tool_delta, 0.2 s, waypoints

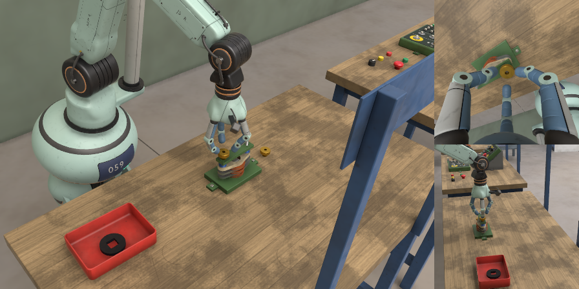R 48 663 852, 1 100 0, -95 1 32, 35, tips 0 -26 146, 22 13 146, -22 13 146. Base. Camera 791, 3 61 79, 100 -5 0

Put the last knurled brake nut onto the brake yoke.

R487493486500500466501t500500500i500500500m500500500 B500500500
